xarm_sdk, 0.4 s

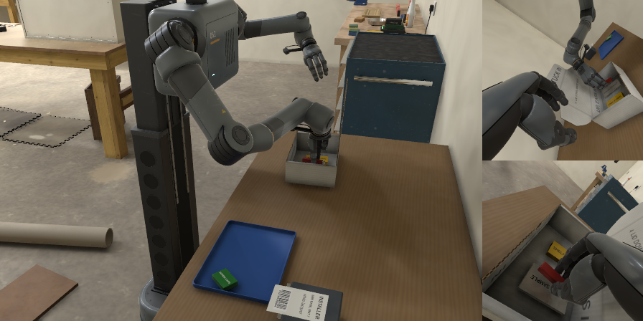R 399 131 63, 0 1 -100, -14 99 1, 11, tips 17 28 124, 24 57 125, 6 54 125, -14 43 57. L 325 436 254, 44 -28 -85, -27 86 -43, 42, tips 17 -17 124, 26 -75 125, 6 -76 125, -15 -76 121. Base. Camera 660 -1161 741, -34 82 -47, 93 37 -2
right.set_servo_cartesian([399.2, 130.9, 62.6, 179.3, 0.0, -172.2])
right.set_gripper_position(99)
right.move_thumb(16.9, 27.7, 123.6)
right.move_index(24.4, 56.7, 124.7)
right.move_middle(5.6, 53.9, 124.7)
right.move_ring(-13.6, 43.1, 56.7)
left.set_servo_cartesian([324.8, 436.2, 253.9, -153.2, 17.8, -153.7])
left.set_gripper_position(369)
left.move_thumb(16.6, -17.4, 123.5)
left.move_index(26.1, -75.3, 124.8)
left.move_middle(5.6, -75.9, 124.6)
left.move_ring(-15.2, -76.2, 120.5)
base.move(0.0, 0.0, 0.0)

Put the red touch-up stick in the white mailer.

right.set_servo_cartesian([399.4, 128.8, 32.0, 179.0, 0.2, -172.3])
right.set_gripper_position(0)
right.move_thumb(18.3, 40.7, 120.4)
right.move_index(23.4, 49.9, 122.4)
right.move_middle(5.6, 47.1, 121.5)
right.move_ring(-13.4, 42.7, 56.7)
left.set_servo_cartesian([324.6, 435.3, 254.3, -153.3, 18.0, -153.8])
left.set_gripper_position(370)
left.move_thumb(16.7, -17.0, 123.5)
left.move_index(26.2, -75.8, 124.8)
left.move_middle(5.6, -75.5, 125.0)
left.move_ring(-15.2, -75.6, 120.9)
